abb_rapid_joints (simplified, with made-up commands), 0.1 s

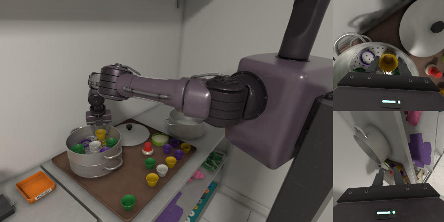R joints -49 33 36 125 -55 6 154, 359 -280 151, 62 58 -53, -71 12 -70, 28. L joints 89 37 -113 48 -61 15 -88, 651 370 125, 17 -5 -99, -25 -97 0, 51. Torso joints 848. Base. Camera -195 572 676, 73 -51 -45, -55 -83 6
T_ROB_R: MoveAbsJ [-48.7,33.3,35.7,124.9,-54.6,6.2,154.0], v10, fine, tool0;
T_ROB_R: g_MoveTo 27.6;
T_ROB_L: MoveAbsJ [89.2,36.5,-113.4,48.1,-60.9,15.1,-87.5], v10, fine, tool0;
T_ROB_L: g_MoveTo 51.4;
Set_torso [847.5];
Set_base [0.0,0.0,0.0];

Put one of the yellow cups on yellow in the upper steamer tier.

T_ROB_L: MoveAbsJ [88.4,36.4,-113.3,47.8,-60.1,15.0,-87.5], v60, fine, tool0;
T_ROB_L: g_MoveTo 46.7;
